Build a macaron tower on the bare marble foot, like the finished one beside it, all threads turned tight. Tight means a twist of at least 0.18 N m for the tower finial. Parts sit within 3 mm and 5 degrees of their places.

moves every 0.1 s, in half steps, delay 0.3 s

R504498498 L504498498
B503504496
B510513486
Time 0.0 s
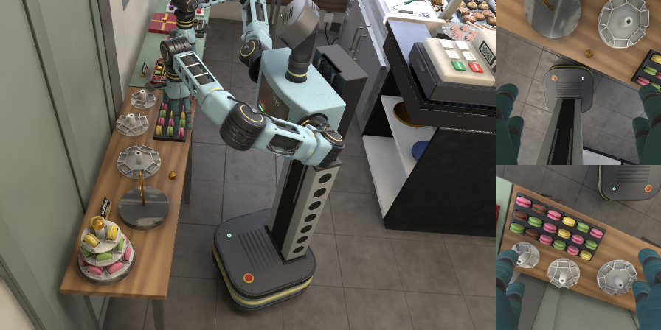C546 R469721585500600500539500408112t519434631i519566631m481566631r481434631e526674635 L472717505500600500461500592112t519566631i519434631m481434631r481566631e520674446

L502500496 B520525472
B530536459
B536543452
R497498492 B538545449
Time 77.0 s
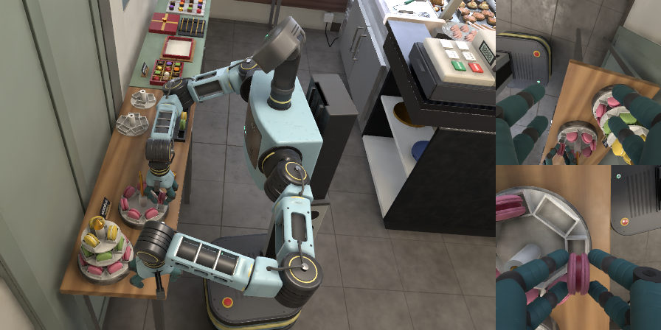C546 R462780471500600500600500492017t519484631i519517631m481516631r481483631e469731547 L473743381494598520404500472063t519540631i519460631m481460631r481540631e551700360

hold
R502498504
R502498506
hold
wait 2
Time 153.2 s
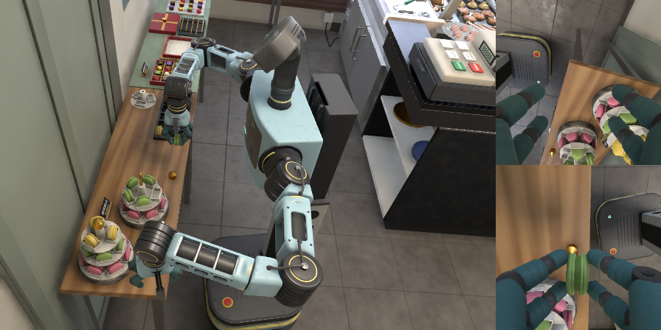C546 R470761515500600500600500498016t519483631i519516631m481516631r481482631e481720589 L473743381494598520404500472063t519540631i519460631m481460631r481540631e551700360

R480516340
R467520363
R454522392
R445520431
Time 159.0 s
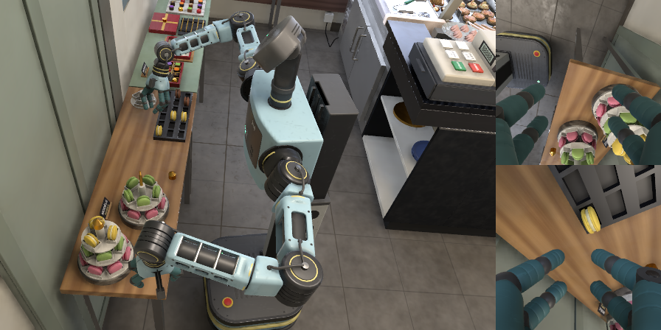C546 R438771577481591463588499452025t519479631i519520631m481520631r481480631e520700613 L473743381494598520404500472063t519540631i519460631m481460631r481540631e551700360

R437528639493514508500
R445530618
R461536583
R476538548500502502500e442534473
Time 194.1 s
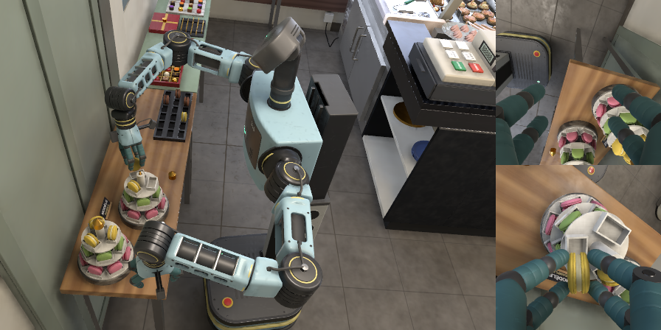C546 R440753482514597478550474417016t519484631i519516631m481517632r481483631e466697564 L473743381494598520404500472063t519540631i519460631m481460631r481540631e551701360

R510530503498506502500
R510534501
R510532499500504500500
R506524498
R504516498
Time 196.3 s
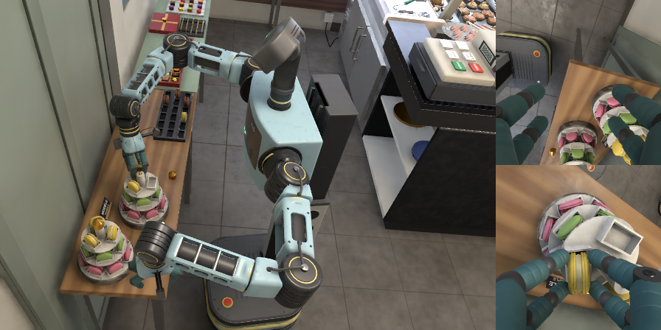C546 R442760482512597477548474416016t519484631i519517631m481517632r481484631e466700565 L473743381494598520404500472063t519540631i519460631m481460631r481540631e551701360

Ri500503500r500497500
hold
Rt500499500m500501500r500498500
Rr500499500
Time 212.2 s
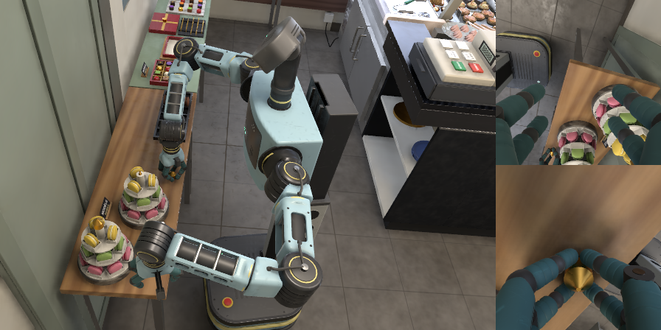C546 R466799512500600500582500557000t519493632i519508632m481511631r481490631e474714582 L473743381494598520404500472063t519540631i519460631m481460631r481540631e551701360

Rt500513494i500485491m500486492r500517491
R500486500r500513494
R500462500i500484492m500488494r500512494
R498436496500492500500e500470506
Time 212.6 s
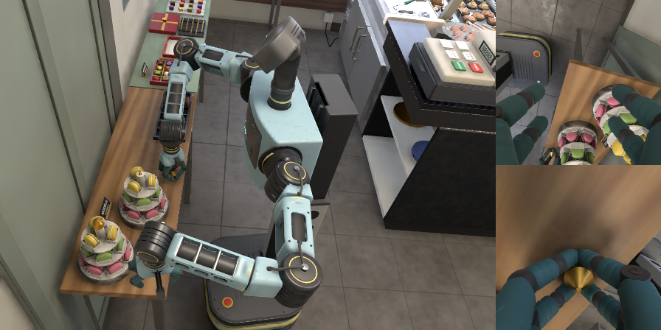C546 R466799512500600500582500557000t519494631i519506631m481507630r481493630e474714582 L473743381494598520404500472063t519540631i519460631m481460631r481540631e551701360

R497420490500480500500e496458502
R495414484500458500500
R492418479500434500500
R492428477500412500500
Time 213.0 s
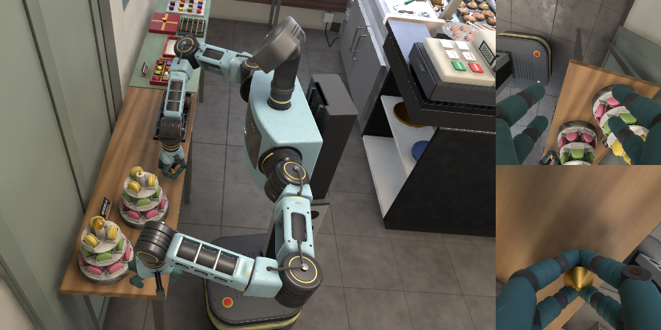C546 R465793512500600500581500559000t519495630i519506631m481506629r481494629e474710583 L473743381494598520404500472063t519540631i519460631m481460631r481540631e551701360

R490436477500398500500
R490442477500392500500
R490444479500388500500
R492446479500386500500e490470479
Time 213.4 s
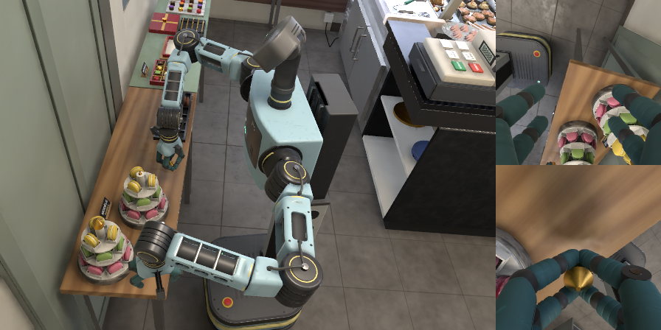C546 R464780508500600500554500584000t519495630i519506631m481506629r481494629e473704581 L473743381494598520404500472063t519540631i519460631m481460631r481540631e551700360

R492446477500386500500
R492448477500386500500
R490448475500388500500
R488448475500388500500
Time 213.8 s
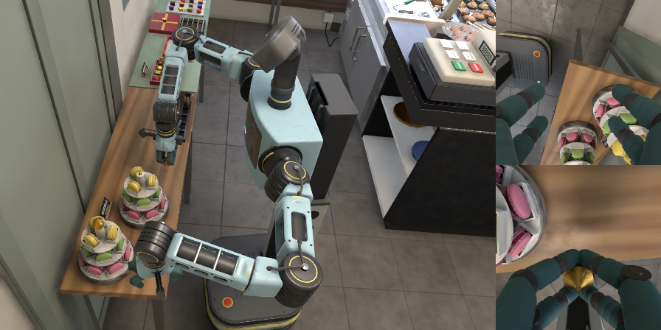C546 R462771505500600500495500600000t519495630i519506631m481506629r481494629e471699579 L473743381494598520404500472063t519540631i519460631m481460631r481540631e551700360

R488448473500388500500
R488450473500386500500
R488452471500386500500e490480473
R486452469500386500500e490478471
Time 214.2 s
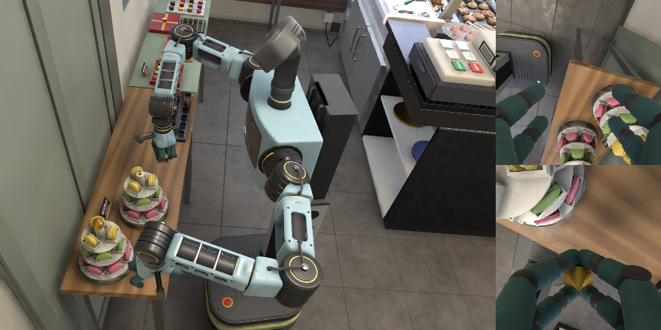C546 R460763500500600501437499577000t519495630i519506631m481506629r481494629e470696575 L473743381494598520404500472063t519540631i519460631m481460631r481540631e551700360

R485454467500386500500
R485456465500386500500
R483460463500388500500
R481464460500388500500
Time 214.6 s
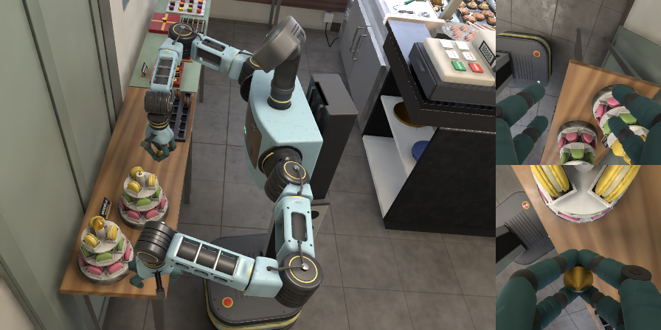C546 R458755495500600501403500524000t519495630i519506631m481506629r481494629e468693570 L473743381494598520404500472063t519540631i519460631m481460631r481540631e551701360

R479468458500388500500
R478470454498388500500
R476474450498390500500
R472478444498402500500
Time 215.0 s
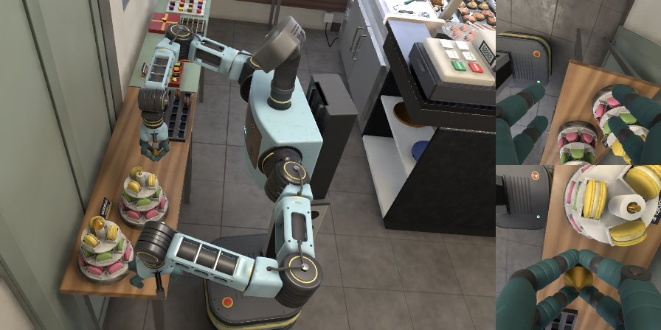C546 R455749489500600501407500463000t519495630i519506631m481506629r481494629e466692563 L473743381494598520404500472063t519540631i519460631m481460631r481540631e551701360

R471486438500420500500
R472498442500444500500
R479514456500468502500
R488520475
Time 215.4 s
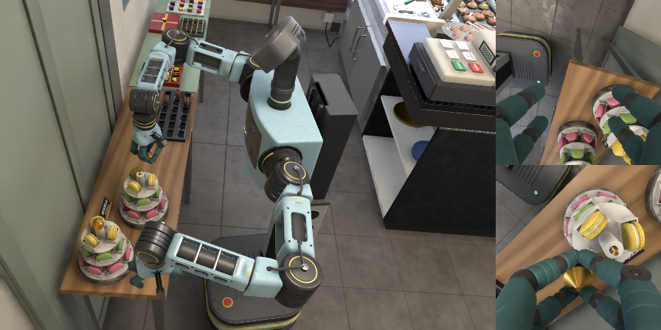C546 R450745480500600500444500417000t519495630i519506631m481506629r481494629e464692554 L473743381494598520404500472063t519540631i519460631m481460631r481540631e551701360

R495516490
hold
hold
hold
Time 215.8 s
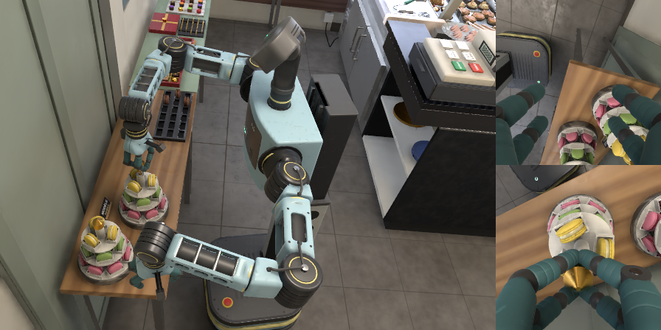C546 R447747473500600501461501408000t519495630i519506631m481506629r481494629e463694548 L473743381494598520404500472063t519540631i519460631m481460631r481540631e551701360

hold
R502502504
R502506504
R502510504e500498498
R502512502
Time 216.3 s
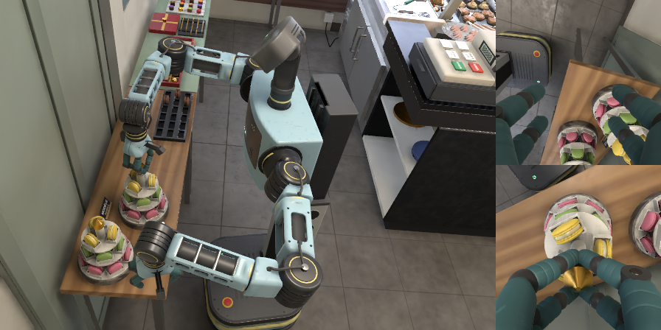C546 R447747472499600500461500408000t519495630i519506631m481506629r481494629e463694547 L473743381494598520404500472063t519540631i519460631m481460631r481540631e551701360

R502512502
R502514502
R502514502
R502514502
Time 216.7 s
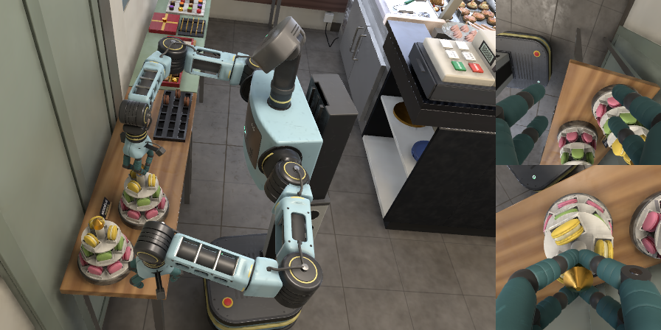C546 R447749473499600500461500408000t519495630i519506631m481506629r481494629e463694548 L473743381494598520404500472063t519540631i519460631m481460631r481540631e551701360

hold
R502504502
R504496502
hold
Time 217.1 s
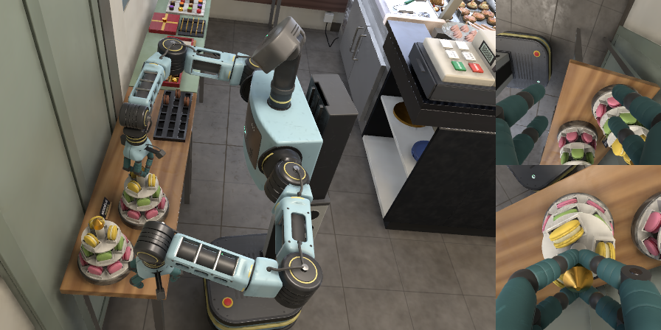C546 R446752473499600500461500408000t519495630i519506631m481504628r481497628e463695548 L473743381494598520404500472063t519540631i519460631m481460631r481540631e551701360

hold
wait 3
R504498502500548500500
R504498502500598500500
R504498502500638500500
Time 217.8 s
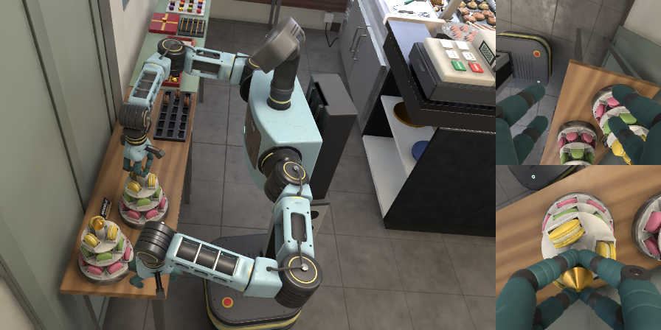C546 R446752473500600500461500408000t519495630i519506631m481504628r481497628e463695548 L473743381494598520404500472063t519540631i519460631m481460631r481540631e552701360

R504498502500652500500
R504498502498658500500
R502498500500658500500
R502498500500660500500e502486496
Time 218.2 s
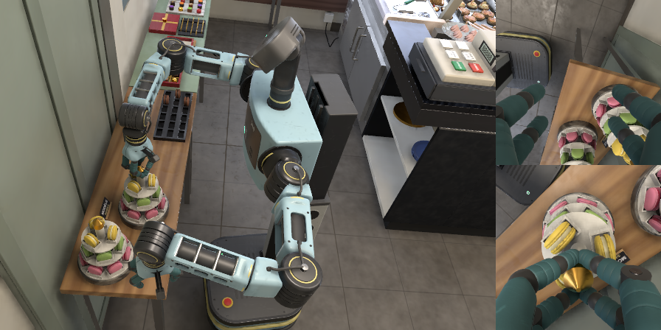C546 R446752473500600500421500438000t519495630i519506631m481504628r481497628e463694547 L473743381494598520404500472063t519540631i519460631m481460631r481540631e552701360

R502498500500658500500
R502496502500658502500
R502498502500658500500
R502498502500658500500
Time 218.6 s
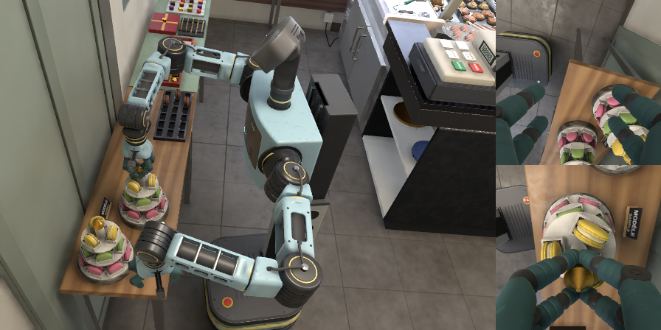C546 R446752473500600500402500522000t519495630i519506631m481504628r481497628e463693547 L473743381494598520404500472063t519540631i519460631m481460631r481540631e552701360

R502498502500658500500
R502496502500658500500e502482494
R502496502500658500500
R502496502500658500500
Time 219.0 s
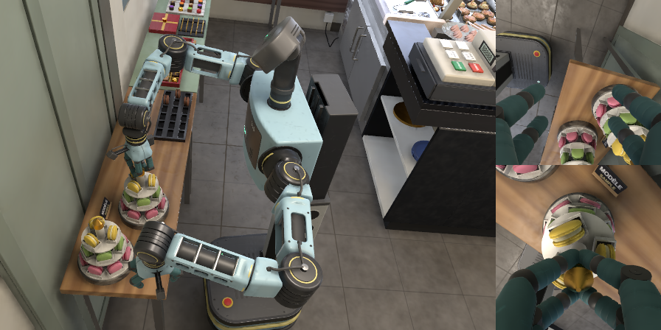C546 R447752473500600500455500589000t519495630i519506631m481504628r481497628e464691547 L473743381494598520404500472063t519540631i519460631m481460631r481540631e551701360

R502498502500658500500
R502498502500658500500
R502496502500656500500
R502496502500656500500
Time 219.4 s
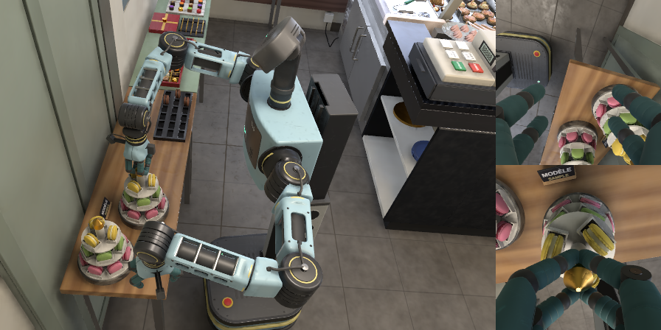C546 R447752473500600500540500592000t519495630i519506631m481504629r481497628e464688547 L473743381494598520404500472063t519540631i519460631m481460631r481540631e552701360

R502496502500658500500e507476492
R502496502500658500500
R502496502500658500500
R504496502500658500500
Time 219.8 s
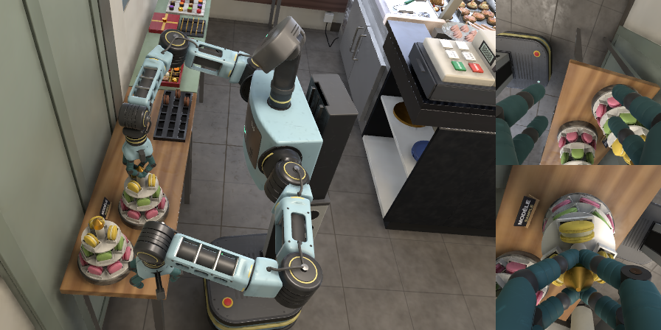C546 R446752472500600500596500528000t519495630i519506631m481504629r481497628e465686547 L473743381494598520404500472063t519540631i519460631m481460631r481540631e551701360

R504496502500658500500
R504496502500658500500
R504496502498650500500
R504496502498608500500
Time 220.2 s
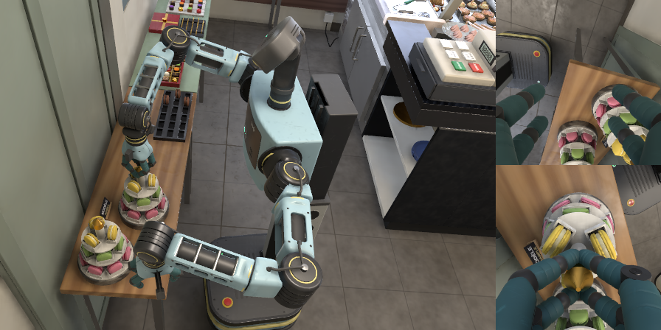C546 R446752473500600500583500444000t519495630i519506631m481504628r481497628e466682545 L473743381494598520404500472063t519540631i519460631m481460631r481540631e551701360

R504496502498560500500
R504496502500524500500
hold
hold
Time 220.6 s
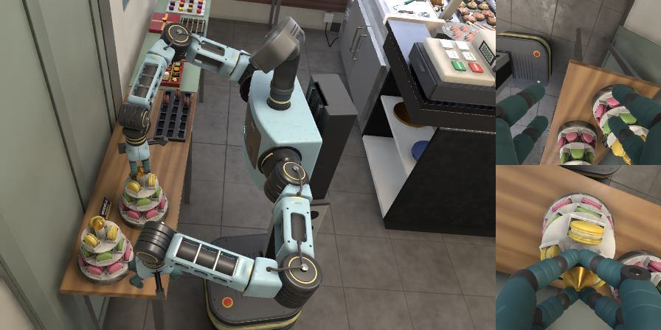C546 R446752473500600500521500402000t519495630i519506631m481504628r481497628e467680545 L473743381494598520404500472063t519540631i519460631m481460631r481540631e552701360

hold
R504498502
hold
hold
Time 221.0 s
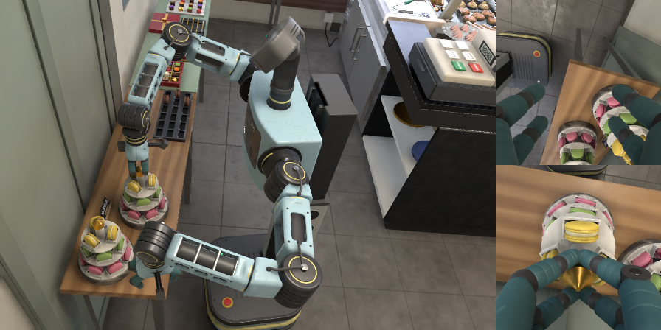C546 R446752473500600500515500401000t519495630i519506631m481504628r481497628e467679545 L473743381494598520404500472063t519540631i519460631m481460631r481540631e552701360

hold
R504498502500496500500t499509496i500486493m500492496r500507496
R504496502500488500500t499503498i500493496m500498499r500501499
R504496502500470500500t499494500i500504499m500507502r500492502
R504496502500446502500t500490500i500509500m500513503r500487503
R504498502500412502500t500490501i500509501m500514503r500486503
R504500504500382500500t500493501i500508501m500511502r500488502
R502500504500362500500t500498500i500503500m500504500r500495501
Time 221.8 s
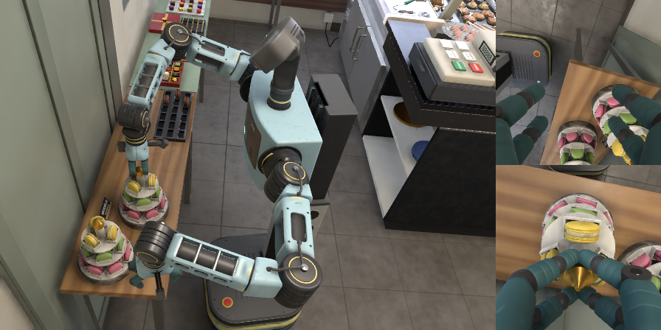C546 R446752472500600500523500403000t519492630i519508630m481506629r481494629e467680545 L473743381494598520404500472063t519540631i519460631m481460631r481540631e552701360

R500500502500354500500i500501500m500501500r500499500
R500500502500352500500t500501500m500498500r500502500
R502498502500352500500
R504498502500350500500r500502500
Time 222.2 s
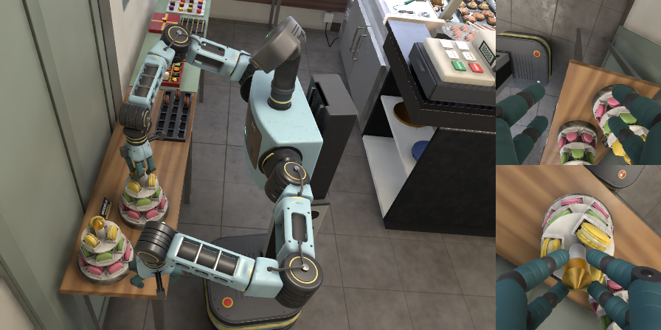C546 R447751473500600500577500436015t519484631i519516631m481517631r481482631e466683546 L473743381494598520404500472063t519540631i519460631m481460631r481540631e551701360

R504498502500350500500i500499500m500499500r500502500
R502500502500350500500m500499500e496516500
R502500502498352500500
R502500502498352500500
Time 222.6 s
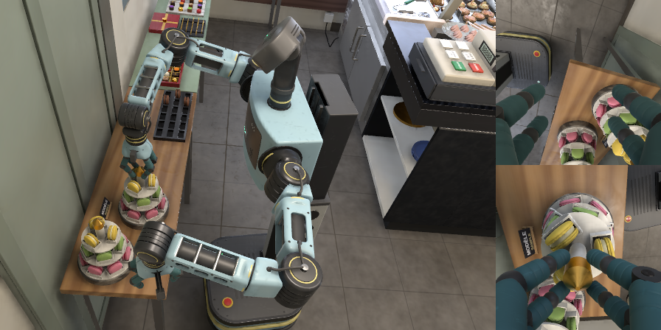C546 R447751473500600500599500514014t519485631i519515631m481516631r481484631e465687547 L473743381494598520404500472063t519540631i519460631m481460631r481540631e551701360

R502500502500350500500
R502498502500350502500
R502498502500350500500
R502498502500352500500e498510498
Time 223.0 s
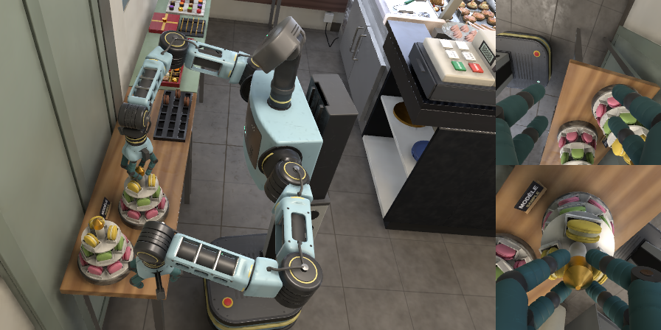C546 R447751472501600500556500583013t519485631i519515631m481515631r481485631e464689547 L473743381494598520404500472063t519540631i519460631m481460631r481540631e551701360

R502498502498352500500
R504500502498350500500
R504500502498350500500
R502500502500350500500
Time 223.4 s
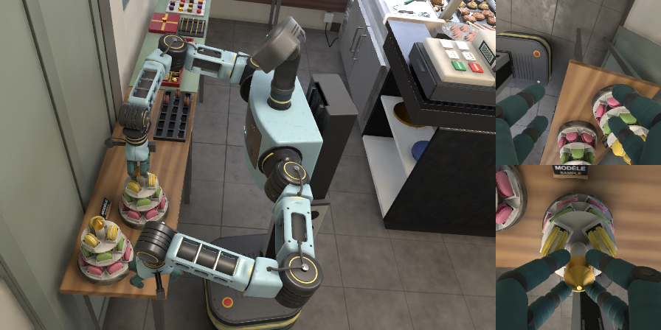C546 R447751472500600501476500597013t519485631i519515631m481515631r481485631e464691547 L473743381494598520404500472063t519540631i519460631m481460631r481540631e551701360

R502498502500352500500
R502500502500352500500
R502498502500350500500e500504500
R502498504500350500500
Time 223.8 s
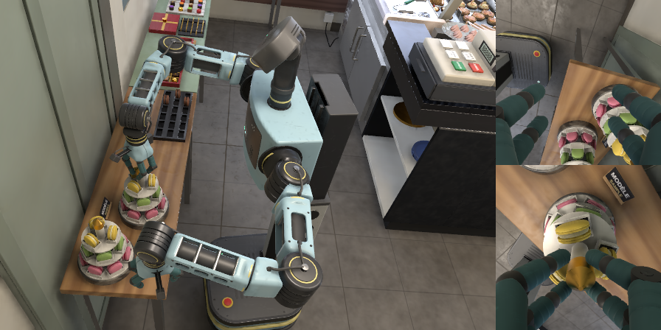C546 R447751472500600500412500548013t519485631i519515631m481515631r481485631e463693547 L473743381494598520404500472063t519540631i519460631m481460631r481540631e551701360

R502498504500350500500
R502500502500352500500
R502500502500358500500
R502500502500398500500
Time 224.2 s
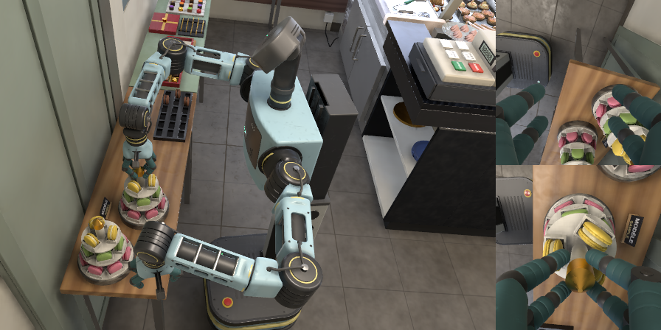C546 R447751472500600501406500467013t519485631i519515631m481515631r481485631e463694547 L473743381494598520404500472063t519540631i519460631m481460631r481540631e551701360

R502498502500442500500
hold
hold
hold
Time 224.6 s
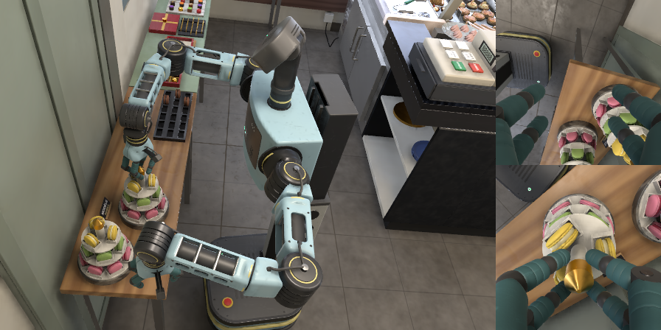C546 R447751472500600501451500413013t519485631i519515631m481515631r481485631e463696547 L473743381494598520404500472063t519540631i519460631m481460631r481540631e551701360

R502500502
hold
hold
R504500504
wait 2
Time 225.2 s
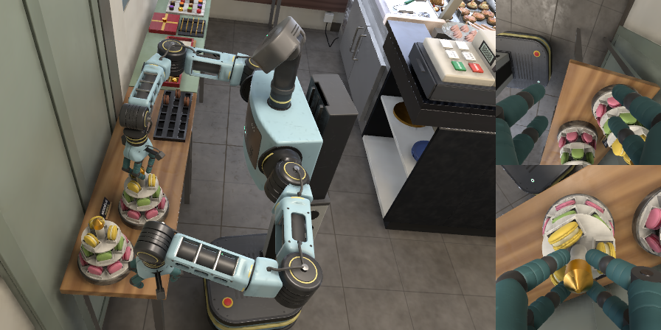C546 R447751472500600501455500411013t519485631i519515631m481515631r481485631e463696547 L473743381494598520404500472063t519540631i519460631m481460631r481540631e551701360

hold
R502500502498502500500t500505500i500495500r500505500
R502500502498506500500
R502500502498510500500t500505500r500505500
R502498502498522500500t500505500i500495500r500505500
R502498502500558500500t500505500i500495500r500506500
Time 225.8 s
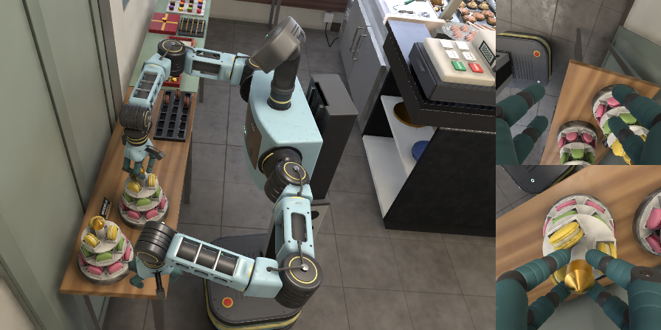C546 R447752473500600500455500411010t519487631i519513631m481515631r481487631e463696548 L473743381494598520404500472063t519540631i519460631m481460631r481540631e551701360

R502498502500600500500t500505500r500506500
R502500502500632500500t500502499i500498499m500497499r500503498e500490494
R502500500500648500500t500505498i500493497m500490497r500508496
R502500500500652500500t500506497i500492496m500490497r500508496
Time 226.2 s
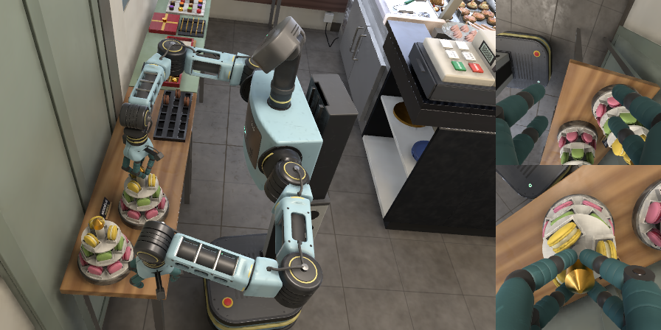C546 R447752473500600500439500421000t519493631i519508631m481515631r481492632e463696548 L473743381494598520404500472063t519540631i519460631m481460631r481540631e551701360

R502498502500654500500t500509496i500486494m500486495r500513494
R502498502500654502500t500511495i500484492m500486494r500515493
R502498502500654502500
R502498502500654502500r500513493e502486496
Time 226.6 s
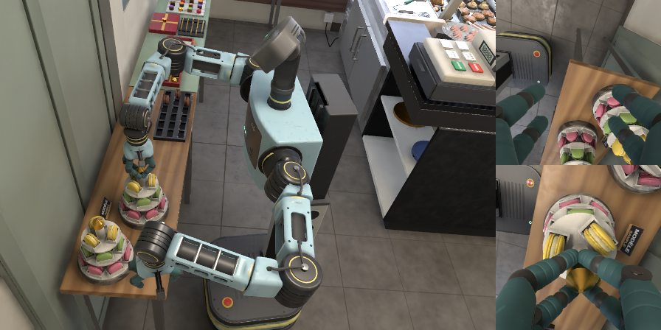C546 R447752473500600500401500489000t519494631i519507631m481510630r481496630e463694547 L473743381494598520404500472063t519540631i519460631m481460631r481540631e551701360

R502498504500654500500i500484492
R502498504500654500500
R502498504500654500500
R502498504500654500500m500487494
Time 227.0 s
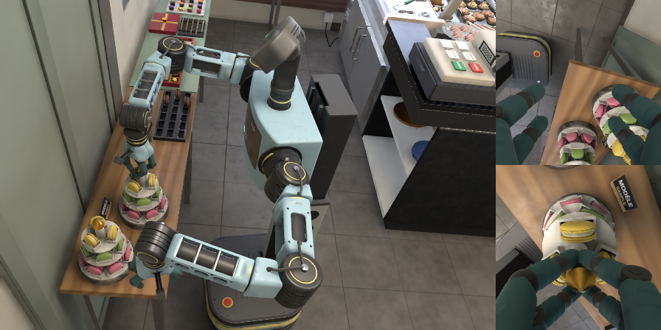C546 R447752472500600500427499568000t519495631i519506631m481509630r481497630e464692547 L473743381494598520404500472063t519540631i519460631m481460631r481540631e552701360

R504498504500654500500
R504498504500652500500e502484494
R504498504500652500500
R504498504500654500500
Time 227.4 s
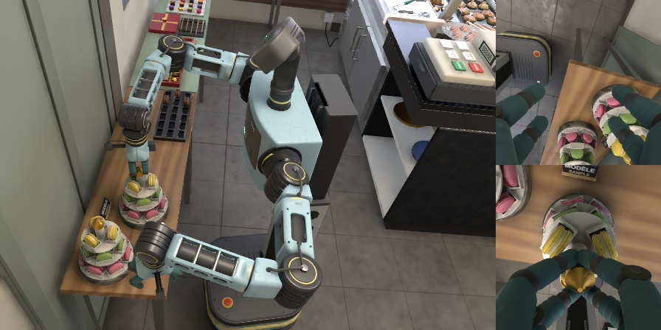C546 R446752472500600501504499600000t519495631i519506631m481509630r481497630e464691547 L473743381494598520404500472063t519540631i519460631m481460631r481540631e552701360

R504498504500654500500
R504498504500654500500
R504498502500654500500
R504498502500654500500e505480492
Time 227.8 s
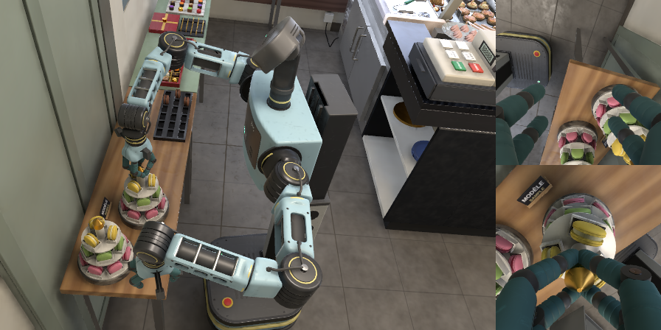C546 R446752472500600500578500562000t519495631i519506631m481509630r481497630e464688547 L473743381494598520404500472063t519540631i519460631m481460631r481540631e552701360

R504498502500654500500
R504498502500652500500
R504498502500654500500
R504498502500654500500
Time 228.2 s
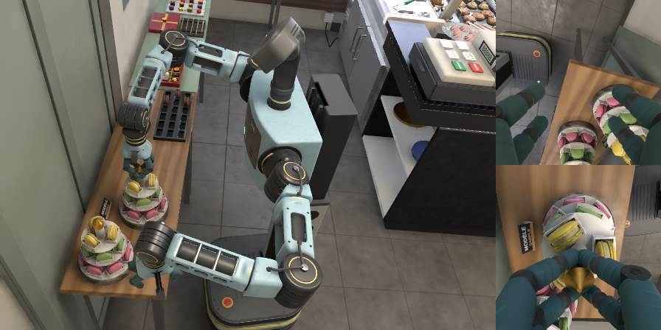C546 R446752473500600500598500481000t519495631i519506631m481509630r481497630e465685546 L473743381494598520404500472063t519540631i519460631m481460631r481540631e552701360

R502498500500646500500
R502498500498606500500
R502498500498560500500
hold
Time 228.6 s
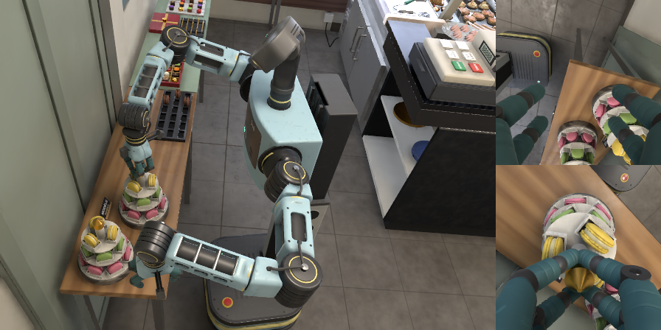C546 R446752473500600500550500414000t519495631i519506631m481509630r481497630e466682546 L473743381494598520404500472063t519540631i519460631m481460631r481540631e552701360

hold
hold
hold
R502498500500496500500t499509495i500487493m500489495r500511494
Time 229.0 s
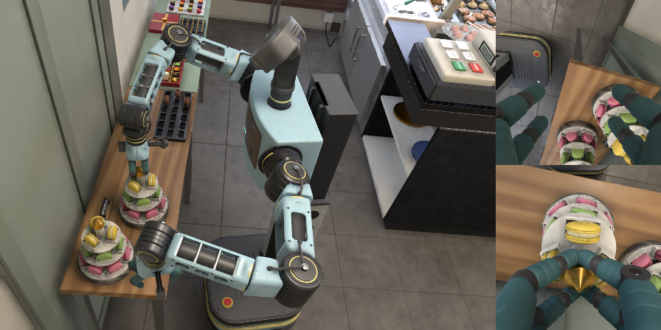C546 R446752473500600500516500401000t519495631i519506631m481509630r481497630e466681545 L473743381494598520404500472063t519540631i519460631m481460631r481540631e551701360

R502498500500488500500t499502498i500495497m500495498r500502498
R502498500500470500500t499494500i500505500m500503501r500492501
R502498500500446500500t500491500i500509500m500506501r500489501
R502498502500412500500i500509501r500489501
R502500504500384500500t500494501i500508501r500490501
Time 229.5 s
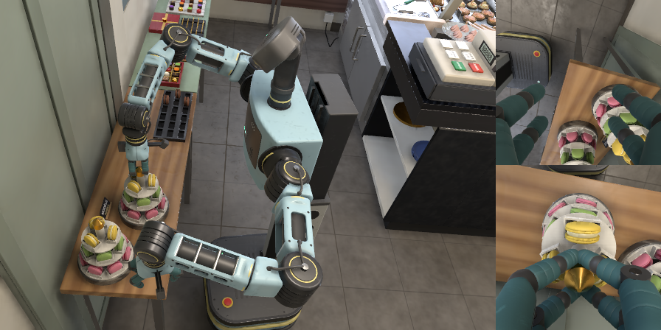C546 R446752473500600500519500402000t519494631i519506630m481509630r481496630e466681545 L473743381494598520404500472063t519540631i519460631m481460631r481540631e552701360

R502500504500364500500t500498500i500503500r500496500e496516502
R502498502500356502500i500501500r500499500
R502500502500352502500r500501500
R502498502500350500500
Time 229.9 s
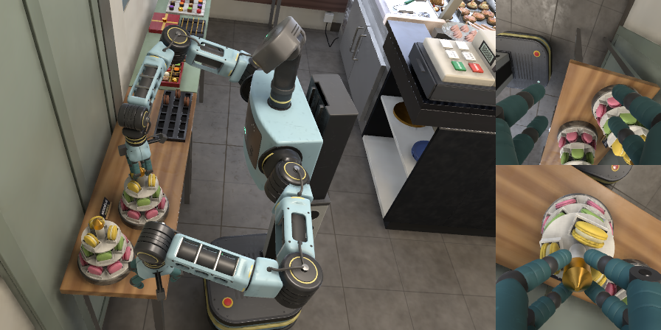C546 R446752472501600500563500422014t519485631i519515631m481514631r481484631e465684546 L473743381494598520404500472063t519540631i519460631m481460631r481540631e551701360

R502498502500350500500r500501500
R502500502500350500500
R502500502500350500500
R502500502500350500500
